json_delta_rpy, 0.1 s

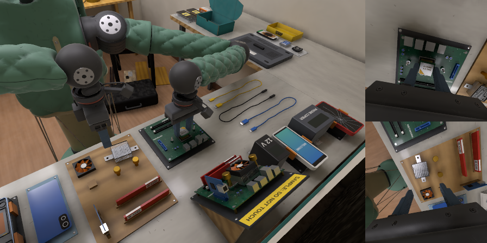R 537 131 131, 0 0 -100, 100 8 0, 68. L 531 371 44, 0 0 -100, 22 -98 0, 37. Camera 975 165 583, -64 29 -71, 39 92 3

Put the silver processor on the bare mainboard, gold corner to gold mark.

{"right": {"position": {"x": 0.0, "y": 0.1, "z": 0.0}}, "left": {"position": {"x": 0.2, "y": -0.2, "z": -0.6}, "grip": 0.31}}
